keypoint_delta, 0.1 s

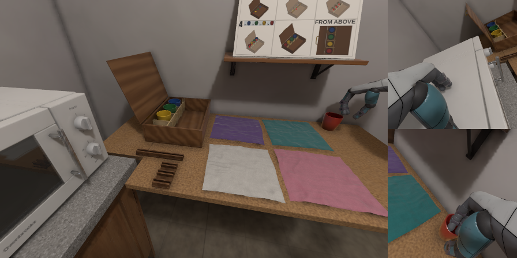R 715 304 636, -1 100 0, -26 0 96, 23, tips 21 36 153, 30 80 154, 6 80 155. L -486 115 153, 0 100 0, 20 0 -98, 119, tips 21 14 152, 30 -130 154, 6 -130 154. Base. Head -12 31. Camera 1328, 0 52 85, 100 0 0

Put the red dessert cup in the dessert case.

R501506527502500505504500496t500500500i500500500m500500500 L500500500 B500500500 E500500
